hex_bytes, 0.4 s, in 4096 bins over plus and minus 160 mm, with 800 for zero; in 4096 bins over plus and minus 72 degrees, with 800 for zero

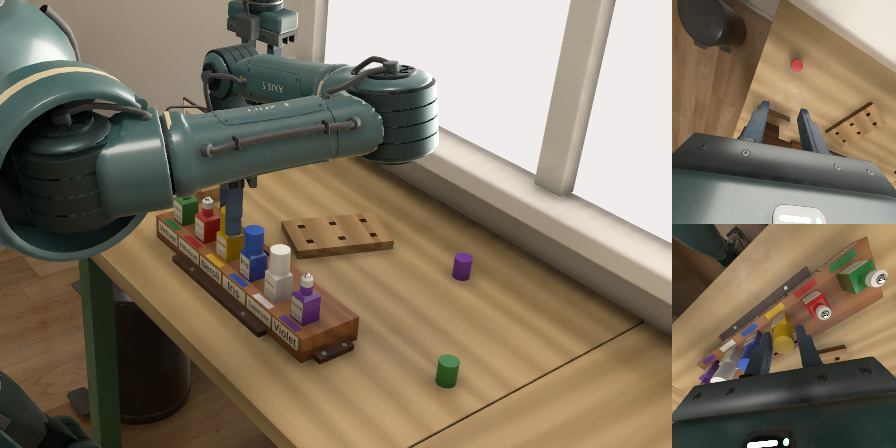R -99 605 1078, 0 100 1, -27 -1 96, 33. L -85 533 1421, 0 100 0, 78 0 -62, 40. Base. Camera 699, 4 49 87, 100 -7 0

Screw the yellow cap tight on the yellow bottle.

7FB7FF8017FD7FA300FFF800800800800800800A26800800800
